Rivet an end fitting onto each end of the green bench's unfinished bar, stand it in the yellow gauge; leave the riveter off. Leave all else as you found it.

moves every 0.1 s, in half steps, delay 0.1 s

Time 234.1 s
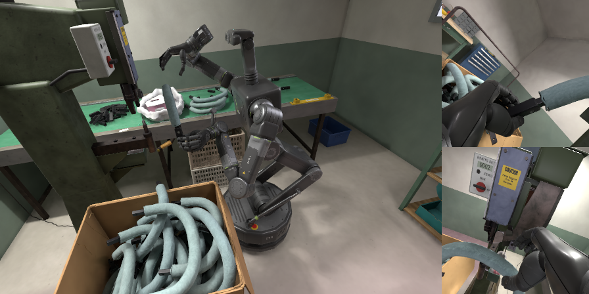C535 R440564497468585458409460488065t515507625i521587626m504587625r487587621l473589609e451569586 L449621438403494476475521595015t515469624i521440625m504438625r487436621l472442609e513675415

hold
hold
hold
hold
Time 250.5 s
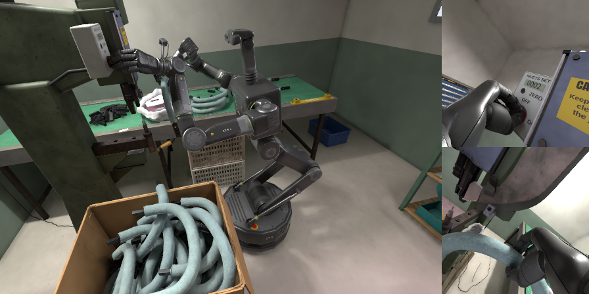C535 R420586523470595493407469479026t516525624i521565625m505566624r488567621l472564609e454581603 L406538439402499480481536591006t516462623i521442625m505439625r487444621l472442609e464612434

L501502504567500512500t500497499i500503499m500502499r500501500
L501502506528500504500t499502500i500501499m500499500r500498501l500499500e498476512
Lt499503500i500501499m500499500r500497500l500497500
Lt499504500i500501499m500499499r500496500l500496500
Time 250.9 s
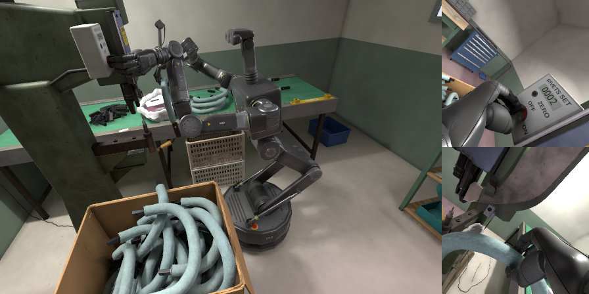C535 R420586523470595493407469479026t516525624i521565625m505566624r488567621l472564609e454582603 L407538439402500479479496598009t516462623i521439625m504437625r487444621l472442609e463606438

Lt499504500i500500499m500498499r500496500l500496500
R504496501 Lt499506501i500497500m500496500r500493500l500494500
Lt500506501i499496500m500496500r500492500l500491500
Lt500506501i499496500m500496500
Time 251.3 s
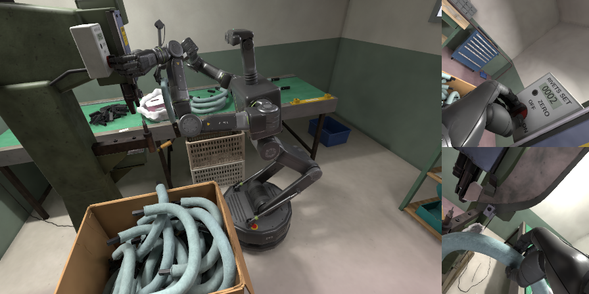C535 R420586523470595493407469479026t516525624i521565625m505566624r488567621l472564609e454582603 L406538440402500480480496598020t515469623i521435625m504433625r487436621l472435609e463606439

Lt500504501i499497500m500499500
L507496497t500505501i500496500m500498500r500497500l500497500
L526496500t500505500i500495500r500496500l500497500e502494488
L552496506i500497500e502492486
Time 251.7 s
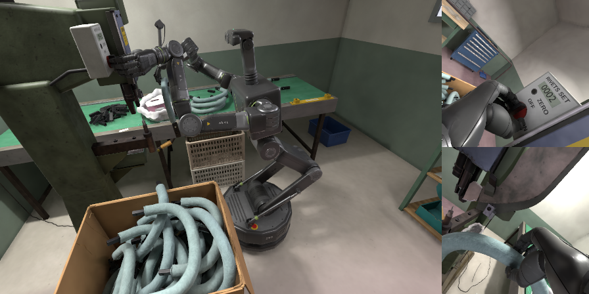C535 R420586523470595493407469479026t516525624i521565625m505566624r488567621l472564609e454582603 L407538440402500480480496598028t515474624i521431625m504431625r487432621l472430609e463605438

L580496516t500502500i501500500e497510520
L594496519i500501500e492530566
L567500512i500501500e493528562
Le497514530
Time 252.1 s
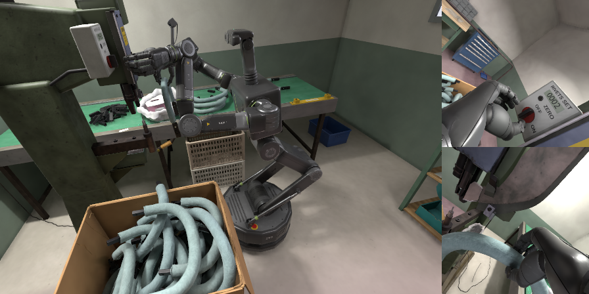C535 R420586523470595493407469479026t516525624i521565625m505566624r488567621l472564609e454581603 L423538444402500480480496598032t515477624i521430625m504430625r487429621l472428609e462608445

L503500496
hold
hold
hold
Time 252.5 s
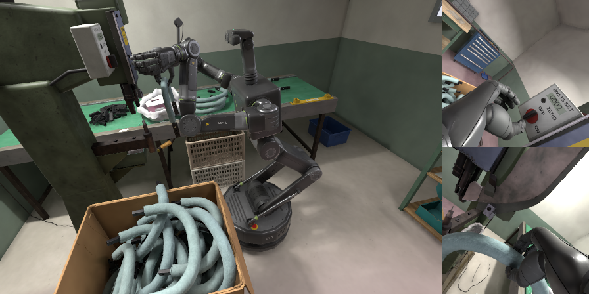C535 R419586523470595493407469479026t516525624i521565625m505566624r488567621l472564609e454581603 L423538443402500480480496598032t515477624i521430625m504430625r487429621l472428609e462609446

hold
L506498499
hold
hold
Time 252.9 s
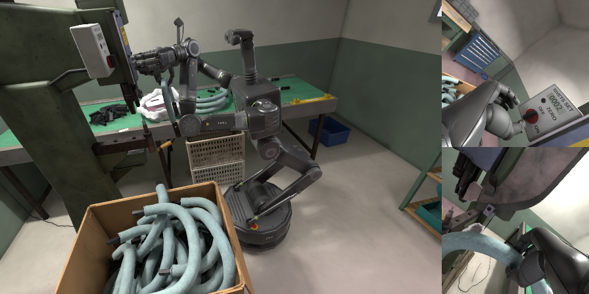C535 R420586523470595493407469479026t516525624i521565625m505566624r488567621l472564609e454581603 L424538443402500480480496598032t515477624i521430625m504430625r487429621l472428609e462609446

hold
hold
hold
hold
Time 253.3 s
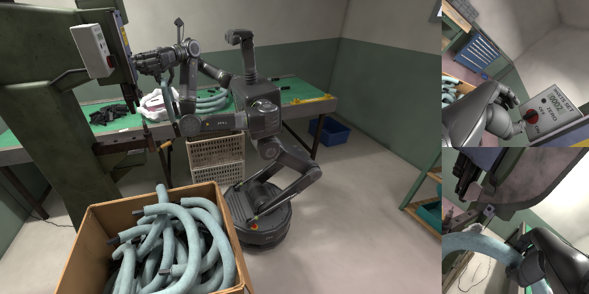C535 R420586523470595493407469479026t516525624i521565625m505566624r488567621l472564609e454581603 L424538443402500480480496598032t515477624i521430625m504430625r487429621l472428609e462609446

hold
hold
hold
hold
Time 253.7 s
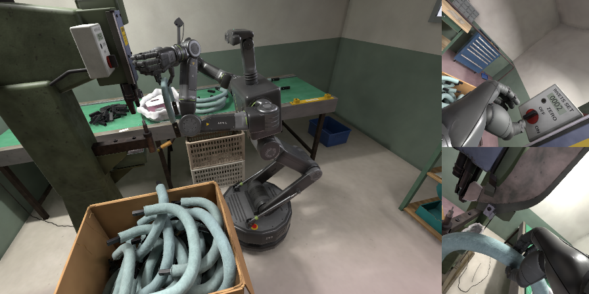C535 R420586523470595493407469479026t516525624i521565625m505566624r488567621l472564609e454581603 L424538443402500480480496598032t515477624i521430625m504430625r487429621l472428609e462609446

hold
hold
hold
hold
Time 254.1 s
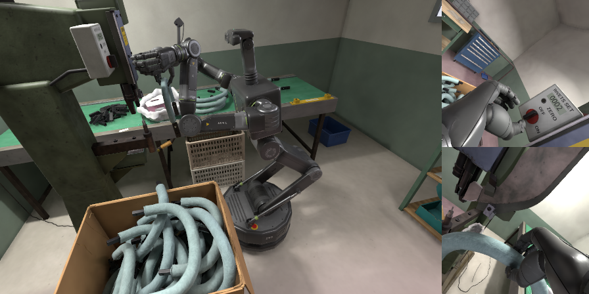C535 R420586523470595493407469479026t516525624i521565625m505566624r488567621l472564609e454581603 L424538443402500480480496598032t515477624i521430625m504430625r487429621l472428609e462609446

hold
hold
hold
L507498497498502500500
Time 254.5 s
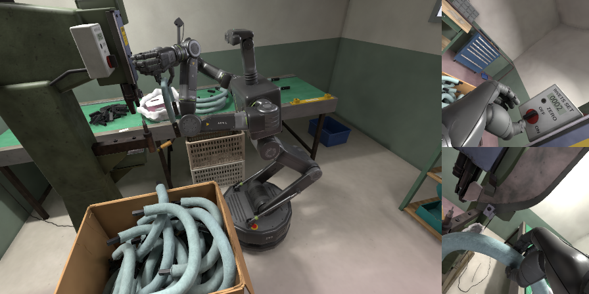C535 R420586523470595493407469479026t516525624i521565625m505566624r488567621l472564609e454581603 L424538443402500480480496598032t515477624i521430625m504430625r487429621l472428609e462609446

L526500492490510498500
L547506485482518497500
L560508479476522496500
L558510479474522496500
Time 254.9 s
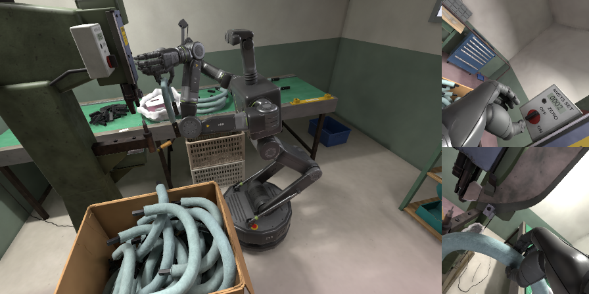C535 R420586523470595493407469479026t516525624i521565625m505566624r488567621l472564609e454581603 L429539442401500488488505599032t515477624i521430625m504430625r487429621l472428609e462612441

L548510479474522496500
L542512480474524496500e512520449
Rt501510498i501494498m499498499 L538512479472526496500e514522446
L534512475470526495500e516524446
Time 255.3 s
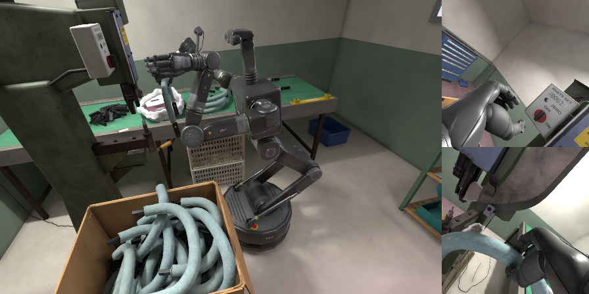C535 R420586523470595493407469479026t516525624i521565625m505566624r488567621l472564609e454582603 L439542439400502505505524597032t515477624i521430625m504430625r487429621l472428609e465617431

L531512472470528495500e524522435
L531514470472528496500e533520416
L531514470472528496500e539520415
L529516472470528495500e538526435
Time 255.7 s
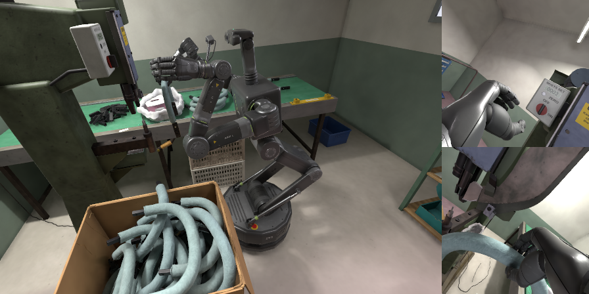C535 R420586523470595493407469479026t516525624i522565625m504566624r488567621l472564609e454582603 L445545434403508523524543587032t515476624i521430625m504430625r487429621l472428609e471621416

L527516472470528495500
L524516473470528495500
L522518475470528495500e532530462
L520518475470528495500e545528446
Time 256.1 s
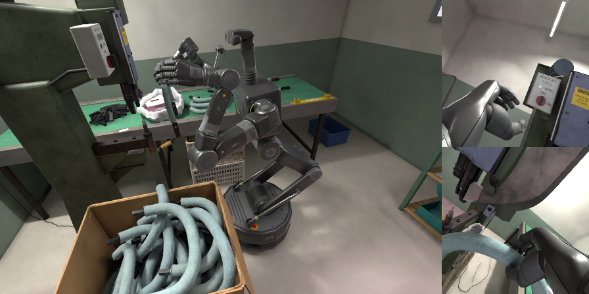C535 R420586523470595493407469479026t516525624i522565625m504566624r488567621l472564609e454582603 L450549429410518539541559569032t515476624i521430625m504430625r487429621l472428609e477627407

L520520477470528495500e546526450
L519520479470528495500
L517522482470530495500
L512524486470530495500
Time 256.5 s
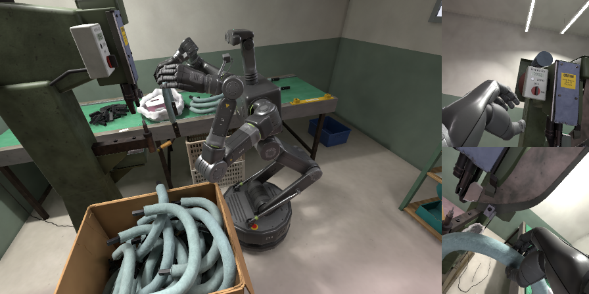C535 R420586523470595493407469479026t516525624i522565625m504566624r488567621l472564609e454582603 L454555424421533552557571542032t515476624i521430625m504430625r487429621l472428609e485632399

L508526489470528495500
L505528491470526495500e525512480
L503530494470526495500e535514473
L502532498472524496500e527514480
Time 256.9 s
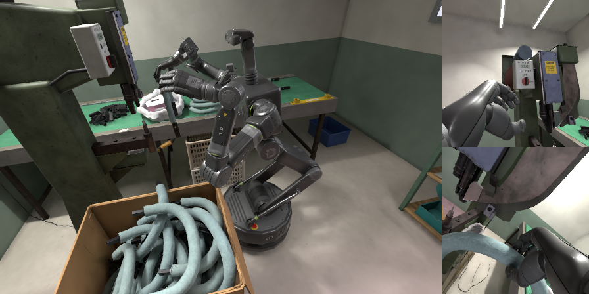C535 R420586523470595493407469479026t516525624i522565625m504566624r488567621l472564609e454582603 L455561422431545557564575518032t515476624i521430625m504430625r487429621l472428609e490634395

L500540502474524496500
L499546506476522496500
L497552510478522497500e516528500
L496556512478522497500e532532489
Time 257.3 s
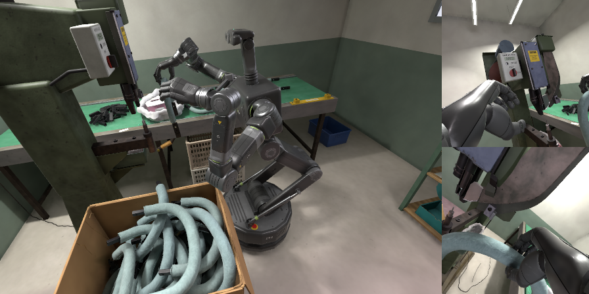C535 R420586523470595493407469479026t516525624i522565625m504566624r488567621l472564609e454582603 L455572423444558558567574491032t515476624i521430625m504430625r487429621l472428609e493639394

L496564514476522496500e531534493
L496570516476522496500
L495576521476522496500
L492580525477522494500e527538506
